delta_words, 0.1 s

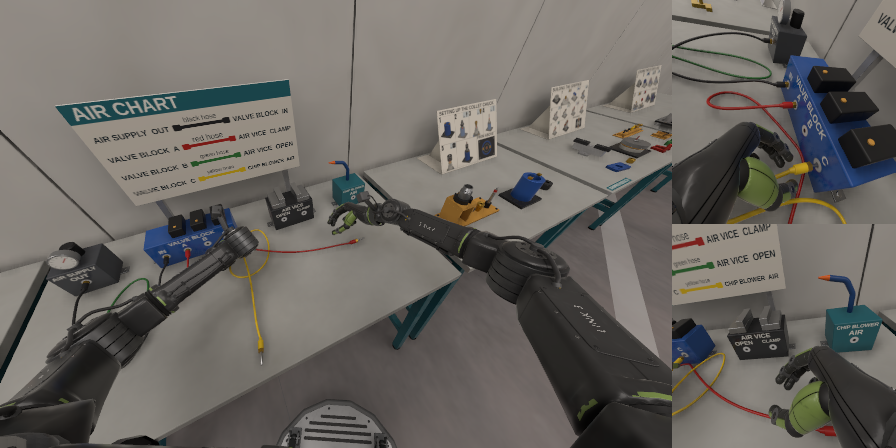R -7 526 519, -69 71 -14, -20 0 98, 28, tips 15 25 124, 24 68 125, 6 68 125, -10 40 66, -22 39 60. L -358 578 473, -13 67 73, 86 -30 42, 23, tips 14 -28 124, 24 -66 126, 7 -65 125, -10 -40 66, -22 -39 59. Base. Camera 629, 0 70 71, 100 0 0

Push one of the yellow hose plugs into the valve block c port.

R right 0 tipaway 0 open 1t500500500i500500500m500500500r500500499l500500500 L down 1 away 1 tipaway 0 open 1t500500500i500500500m500499500r500499500l500500500 B500500500
